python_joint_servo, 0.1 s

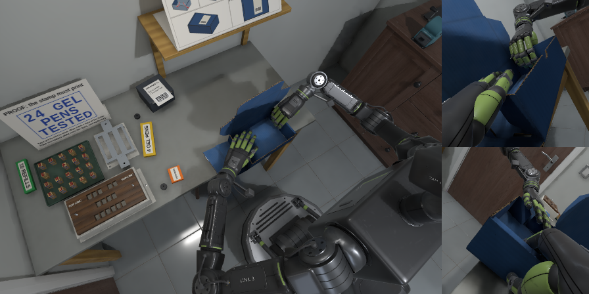R joints 39 35 -33 89 98 -83 -67, 452 -124 770, -1 30 -96, -12 95 29, 8, tips 15 44 121, 21 68 125, 4 66 123, -12 65 121, -27 68 110. L joints 26 53 -48 110 99 -28 -42, 426 95 744, 14 -50 -85, -47 72 -51, 28, tips 51 -105 75, 27 -144 97, 5 -153 102, -18 -145 97, -39 -122 85. Torso joints 300. Base. Camera 223 429 1668, 29 -28 -91, -59 -81 6
right.servo_j([0.677, 0.614, -0.574, 1.548, 1.709, -1.452, -1.169])
right.gripper.move(0.008)
right.move_thumb(0.015, 0.044, 0.121)
right.move_index(0.021, 0.068, 0.125)
right.move_middle(0.004, 0.066, 0.123)
right.move_ring(-0.012, 0.065, 0.121)
right.move_little(-0.027, 0.068, 0.110)
left.servo_j([0.453, 0.932, -0.841, 1.914, 1.734, -0.490, -0.728])
left.gripper.move(0.028)
left.move_thumb(0.051, -0.105, 0.075)
left.move_index(0.027, -0.144, 0.097)
left.move_middle(0.005, -0.153, 0.102)
left.move_ring(-0.018, -0.145, 0.097)
left.move_little(-0.039, -0.122, 0.085)
torso.move(0.300)
base.move(0.000, 0.000, 0.000)

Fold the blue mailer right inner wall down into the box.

right.servo_j([0.679, 0.612, -0.574, 1.544, 1.709, -1.452, -1.169])
right.gripper.move(0.000)
right.move_thumb(0.018, 0.062, 0.112)
right.move_index(0.020, 0.052, 0.120)
right.move_middle(0.005, 0.059, 0.121)
right.move_ring(-0.012, 0.061, 0.120)
right.move_little(-0.027, 0.068, 0.109)
left.servo_j([0.450, 0.931, -0.843, 1.911, 1.732, -0.489, -0.730])
left.move_thumb(0.050, -0.105, 0.075)
left.move_index(0.027, -0.143, 0.096)
left.move_middle(0.005, -0.154, 0.102)
left.move_ring(-0.018, -0.145, 0.098)
left.move_little(-0.039, -0.123, 0.086)
